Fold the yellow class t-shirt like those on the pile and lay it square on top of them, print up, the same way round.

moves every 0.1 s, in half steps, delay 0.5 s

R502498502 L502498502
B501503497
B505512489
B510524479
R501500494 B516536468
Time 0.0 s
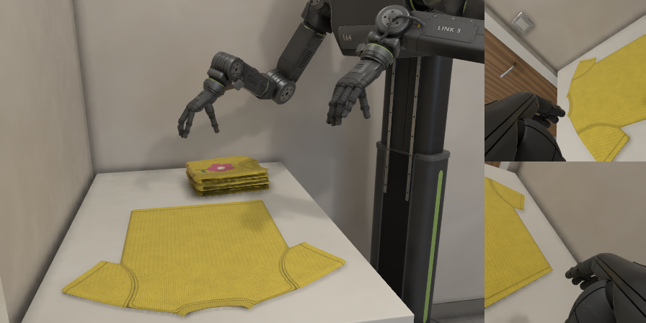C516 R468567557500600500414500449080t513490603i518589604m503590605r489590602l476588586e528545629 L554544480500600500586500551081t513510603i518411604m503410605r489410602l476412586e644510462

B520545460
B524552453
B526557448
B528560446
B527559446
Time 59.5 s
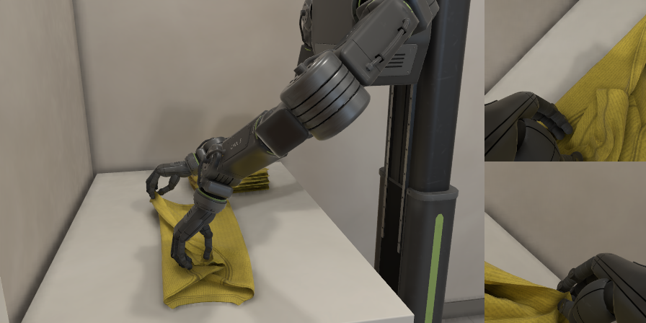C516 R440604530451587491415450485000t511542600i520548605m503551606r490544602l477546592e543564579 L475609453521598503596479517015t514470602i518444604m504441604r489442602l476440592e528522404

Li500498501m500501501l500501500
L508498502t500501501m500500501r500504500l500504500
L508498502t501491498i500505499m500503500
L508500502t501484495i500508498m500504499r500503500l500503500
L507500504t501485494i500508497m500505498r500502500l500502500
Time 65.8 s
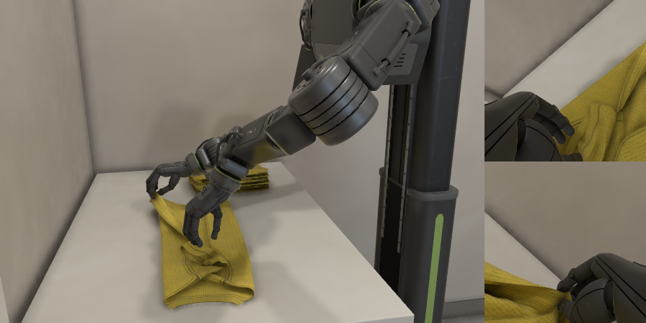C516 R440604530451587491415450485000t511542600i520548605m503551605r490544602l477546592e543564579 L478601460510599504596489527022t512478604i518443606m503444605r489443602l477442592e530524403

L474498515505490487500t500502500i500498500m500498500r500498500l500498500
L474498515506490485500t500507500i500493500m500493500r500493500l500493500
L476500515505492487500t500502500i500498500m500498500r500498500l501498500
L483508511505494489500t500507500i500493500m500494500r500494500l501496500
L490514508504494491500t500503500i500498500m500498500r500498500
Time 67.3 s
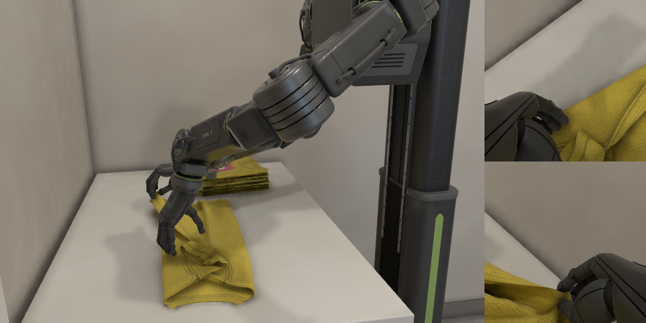C516 R440604530451587491415450485000t511542600i520548605m503551605r490544602l477546592e543564579 L468606466534592517584462539063t512498605i517422606m503423605r489422602l477421590e519526416

L533500508
L531498509
L533498510
L531498509e503498495
L533498510
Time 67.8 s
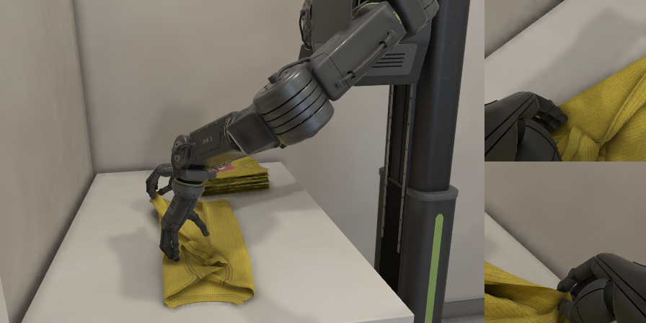C516 R440604530451587491415450485000t511542600i520548605m503551605r490544602l477546592e543564579 L470608467536591518583459539067t512501605i518421606m503421605r489420602l477421590e520527415

L529498507
hold
hold
hold
hold
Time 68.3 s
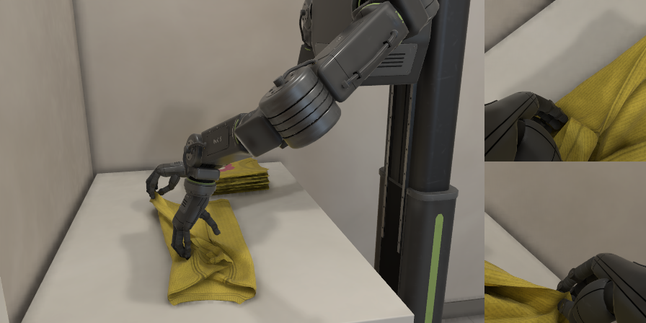C516 R440604530451587491415450485000t511542600i520548605m503551605r490544602l477546592e543564579 L476608469536591518583459539067t512501605i518421606m503421605r489420602l477421590e521527414

hold
hold
hold
hold
hold
hold
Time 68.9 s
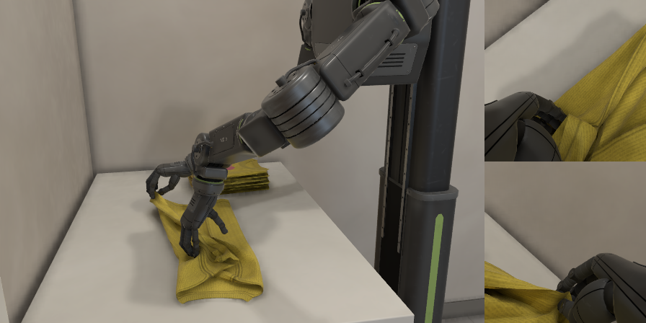C516 R440604530451587491415450485000t511542600i520548605m503551605r490544602l477546592e543564579 L479608470537591518582459539067t512501605i518421606m503421605r489420602l477421590e522527413

L496498499
L488500497
L482500496
L481500496
L479498493498498500500
L479498493
L479498493
L479500495
L481500496
L479500495
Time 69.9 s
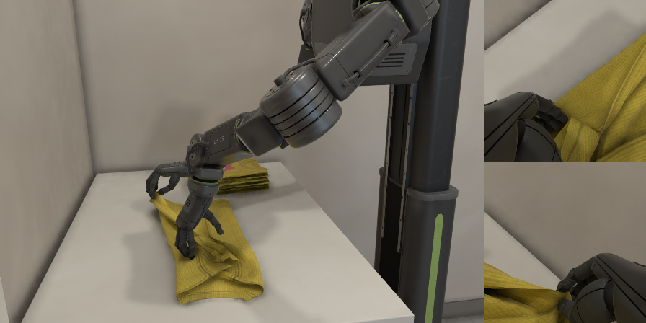C516 R440604530451587491415450485000t511542600i520548605m503551605r490544602l477546592e543564579 L476608469537591518582459539067t512501605i518421606m503421605r489420602l477421590e521527414

L481498494
L479498493
L481500494
L481500494
L486500497
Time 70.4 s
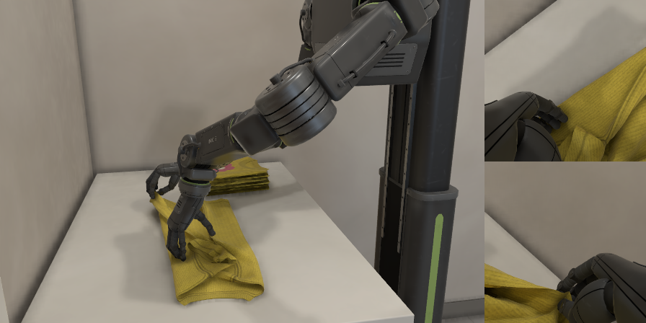C516 R440604530451587491415450485000t511542600i520548605m503551605r490544602l477546592e543564579 L472608468537591518582459540067t512501605i518421606m503421605r489420602l477421590e520527415

hold
hold
hold
hold
hold
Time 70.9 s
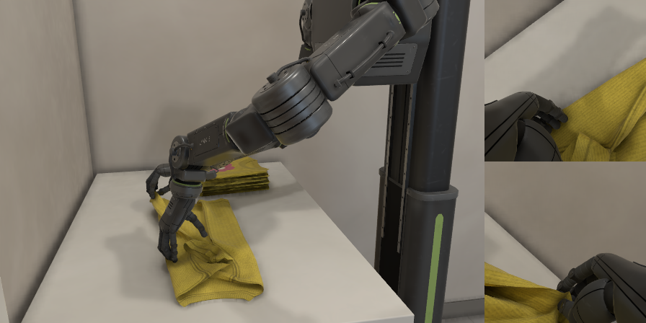C516 R440604530451587491415450485000t511542600i520548605m503551605r490544602l477546592e543564579 L468608466537591518582459540067t512501605i517421606m503421605r489420602l477421590e518527417

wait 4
L502492500
L502486500
L500482500500502500500
L502482502
L507486506
L516492510
L522496511
L526500512e503498495
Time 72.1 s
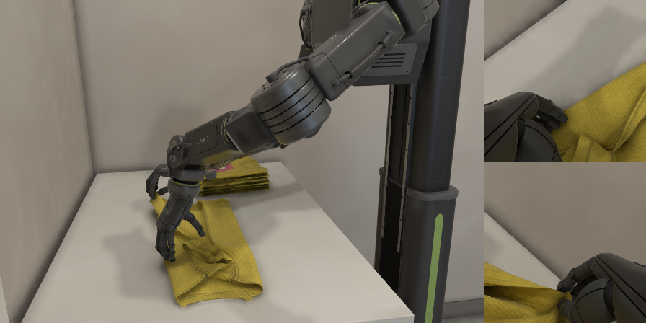C516 R440604530451587491415450485000t511542600i520548605m503551605r490544602l477546592e543564579 L467607466537591518582459540067t512501605i517421606m503421605r489420602l477421590e518526417

L528500513
L528502513500500502500
L528500513499500504500
L530500513499500506500
L532500513497502505500
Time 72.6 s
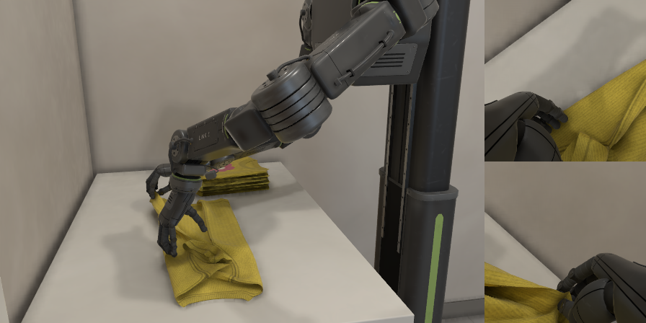C516 R440604530451587491415450485000t511542600i520548605m503551605r490544602l477546592e543564579 L469605468537591517582459540067t512501605i517421606m503421605r489420602l477421590e519526416

L532500511496502507500
L532500511496502507500
L532500511496502507500
L532500511496502507500
L532500511496502507500
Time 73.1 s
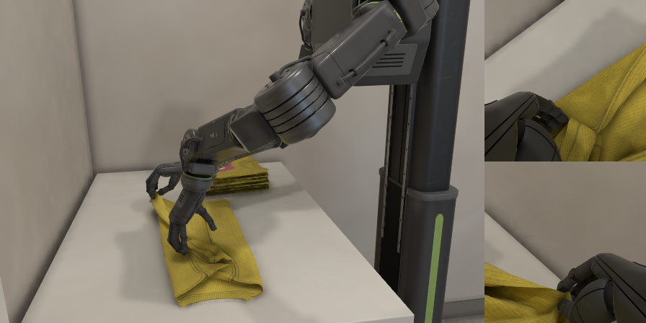C516 R440604530451587491415450485000t511542600i520548605m503551605r490544602l477546592e543564579 L474605470535592517583461540067t512501605i517421606m503421605r489420602l477421590e520526415

L534500512496502507500
L534500512496502507500
L532502511496502507500e507504497
L530500511496502507500e504504499
L522500509499502506500e502502498
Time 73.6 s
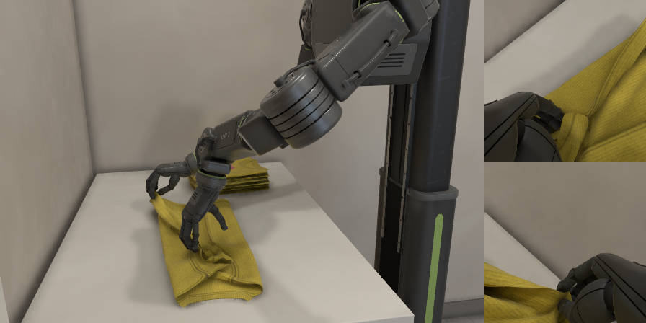C516 R440604530451587491415450485000t511542600i520548605m503551605r490544602l477546592e543564579 L480606472531594514585466539067t512501605i517421606m503421605r489420602l477421590e522528414

L515500506
hold
hold
hold
hold
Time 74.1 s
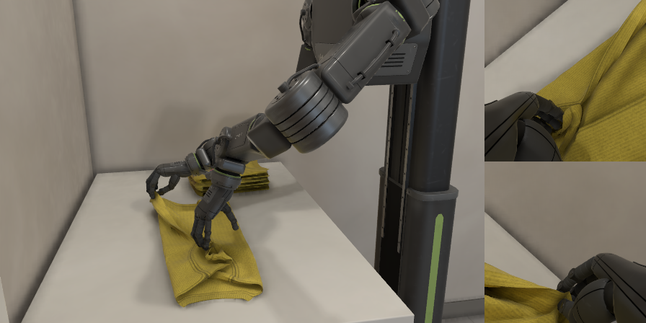C516 R440604530451587491415450485000t511542600i520548605m503551605r490544602l477546592e543564579 L485606474526596511588472539067t512501605i517421606m503421605r489420602l477421590e523529413

L512500494500506502500
L521500490497510503500
L530502486497514505500
L532502485497516505500
L535502483497518505500
L535502483499518506500
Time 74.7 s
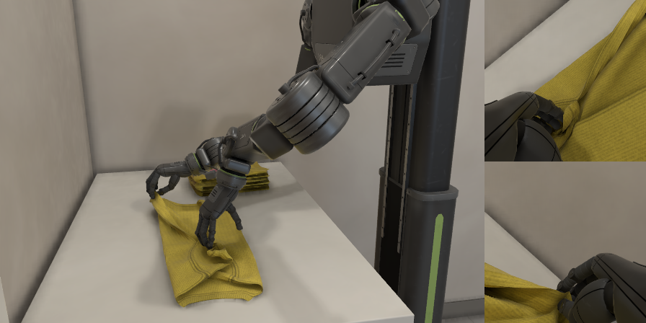C516 R440604530451587491415450485000t511542600i520548605m503551605r490544602l477546592e543564579 L487606474525596511588472539067t512501605i517421606m503421605r489420602l477421590e524529413

L533502481499518506500
L531502480499516506500
L530502478499516506500
L530502478499516504500
L532502479499516504500
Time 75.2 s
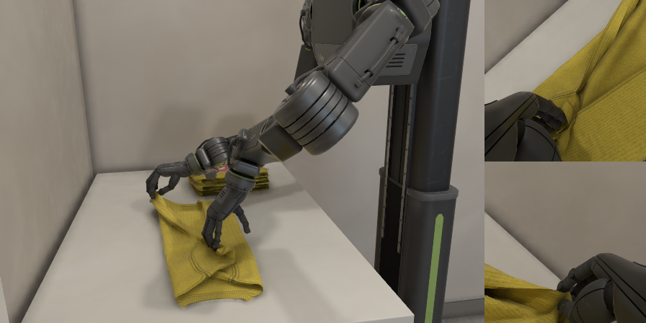C516 R440604530451587491415450485000t511542600i520548605m503551605r490544602l477546592e543564579 L492607471523597507592476530067t512501605i517421606m503421605r489420602l477421590e528529409

L532502479499516504500
L532502479499516504500
L532502479499516504500e521486478
L531500482499514504500e519486480
L528500486499510504500
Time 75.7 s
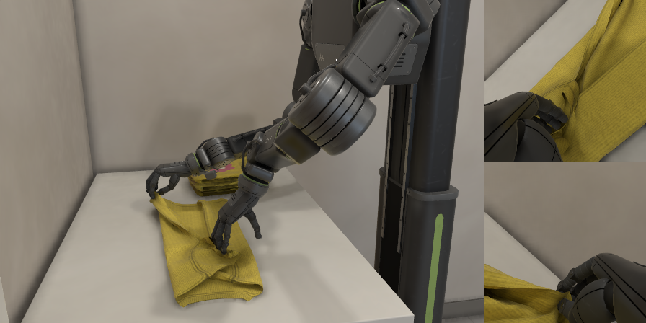C516 R440604530451587491415450485000t511542600i520548605m503551605r490544602l477546592e543564579 L497607467520598504596480520067t512501605i517421606m503421605r489420602l477421590e533527404

L529500490499508504500
L529500490499506504500
L528500492501506504500
L529500490501506504500
L529500490499506504500
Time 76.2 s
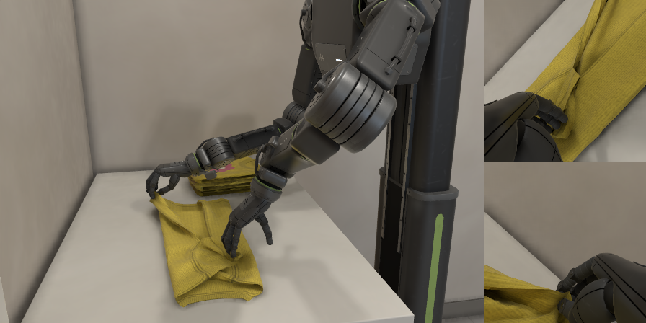C516 R440604530451587491415450485000t511542600i520548605m503551605r490544602l477546592e543564579 L503608463517598501598482510067t512501605i517421606m503421605r489420602l477421590e537525400

L527500492500506502500
L522500495
hold
L506500499500502500500
hold
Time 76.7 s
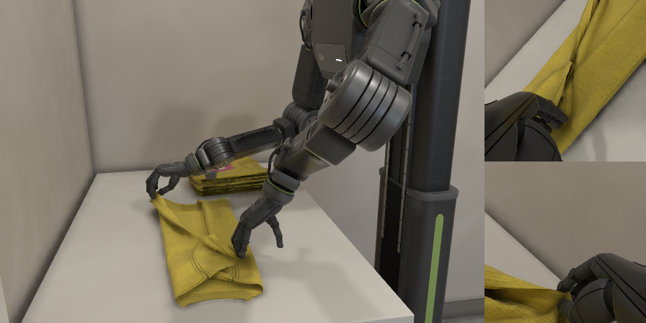C516 R440604530451587491415450485000t511542600i520548605m503551605r490544602l477546592e543564579 L508608461515599501599485506067t512501605i517421606m503421605r489420602l477421590e541525397

L502498500
hold
hold
R502498500499500494500t506522487i496484493m501488495 L502492500500500502500
R502498500501500486500t504509496i497491497m500493497r500503500l499503500 L502484500499502504500
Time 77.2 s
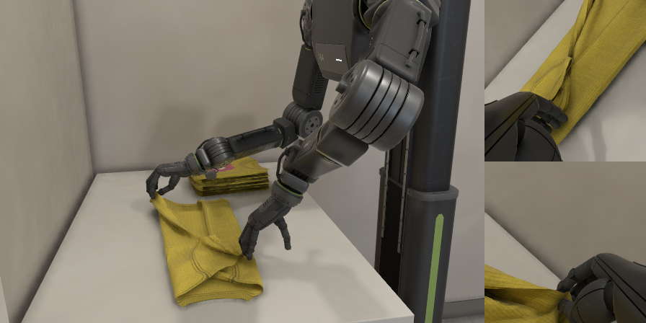C516 R440604530451587491415450485000t511542600i520548605m503551605r490544602l477546592e543564579 L511608460514599500599486503067t512501605i517421606m503421605r489420602l477421590e543524396

R502498500502500482500t502492503i498500500m500498499r500506500l500505500 L502478500501502506500
R502498502505500479500t502486504i498502500m500499499r500506500l500507500 L502476500501502506500
R502498502505500477500t503481504i498506500m501502499r500507500l500508500e459484526 L502476498501502506500
R502498502505500477500i498504500m501501500r500503500l500503500 L504476499
R502498502503500476500t500490500i499507500m500505500r500506500l500506500 L504476499499504506500
R504498501503500476500t500498500i500502500m500502500r500503500l500503500 L502474498
R502498500503500476500t500497500i501505500m500506500r500506500l500506500 L502474498501504506500
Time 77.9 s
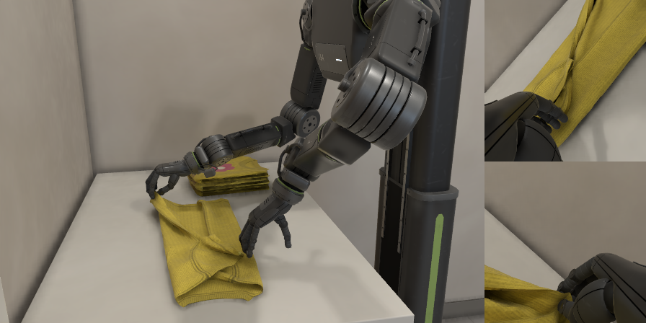C516 R440604530455589492412455485000t510541601i519548605m503552606r490547602l477548592e540563581 L511606460513599500599487502067t512501605i517421606m503421605r489420602l477421590e544524395

R504498501503500476500i501503500m500504500r500503500 L502476498501502506500t500499500i500501500m500501500r500501500l499500500e504486493
R502498500503500476500t500495500i500506500m500507500r500506500l500506500 L497478495501504506500t500497500
R502496500504500474500t500498500i500502500m500502500r500502500l500502500 L492482492501504506500t501488501i500505501m500503500r500503500l500501500
R502496500504500472500t500494500i500506500m500506500r500506500l500506500 L484484488501506506500t500498500i500502500
R502496498504498472500t500498500i500502500m500502500r500502500l500502500 L483486486501506504500t500492500i500504500m500503500r500503500l500501500
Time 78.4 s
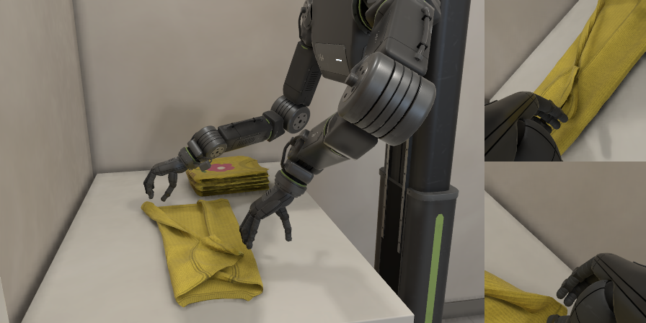C516 R440604530469595495406469484020t513522604i517555605m503554605r490555602l477557592e533560584 L511602460509600500600491500067t512501605i517421606m503421605r489420602l477421590e546522394

R504498499504498472500t500493500i500507500m500507500r500507500l500507500 L481486483499506504500t500503499i500497499l499499500
R502496498504500472500t500498500i500502500m500502500r500502500l500502500 L483486484499506506500t500501499i500502499m500503499r500503500l499499500
R502496500507500471500t500493500i500507500m500506500r500507500l500507500 L483486484499506506500t500497500i500502500m500503500
R502496500507500471500t500498500i500502500m500501500r500502500l500502500 L483484484501506506500t501487499i500507500m500504499r500503500l500501500
R502496500505500470500t500493500i500507500m500507500r500507500l500506499 L481484483501508506500t500499500i500502500m500502500
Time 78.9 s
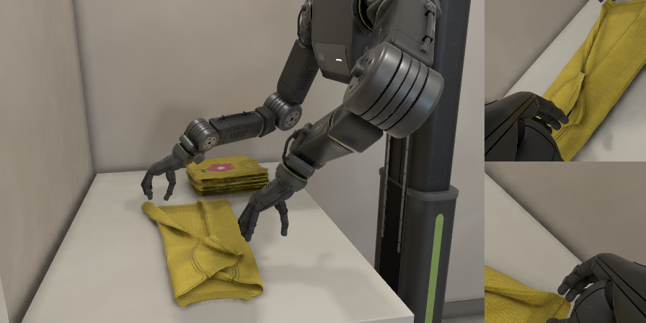C516 R441604530485599497402485484030t513518604i518561605m504561605r490561602l477563592e527558585 L510598458505600500600495498057t513494605i517424606m503423605r489423602l477424591e547519392

R502498500504500472500l501504500 L483486486i500501500
Rt500495500 L488490489
R502498500 L493494494500502502500
hold
R502498500500500498500 Lt500501500
